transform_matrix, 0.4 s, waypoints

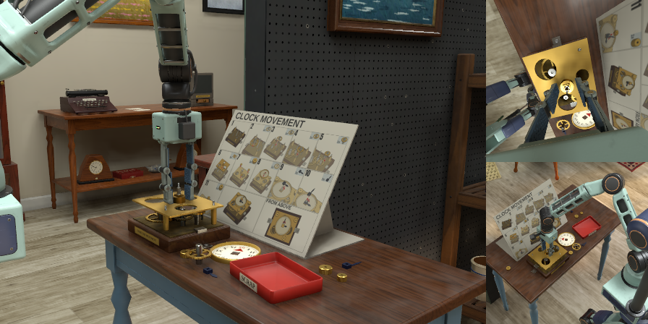R 485 186 101, 1 1 -100, 100 8 1, 42. Base. Camera -32 -847 395, 55 81 -19, 83 -56 1
matrix: -0.077 0.997 0.008 0.485 0.997 0.077 0.007 0.186 0.007 0.009 -1.000 0.101; gripper: 0.042
base: 0.000 0.000 0.000

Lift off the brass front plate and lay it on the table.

matrix: -0.077 0.997 0.009 0.485 0.997 0.077 0.007 0.186 0.006 0.010 -1.000 0.101; gripper: 0.002
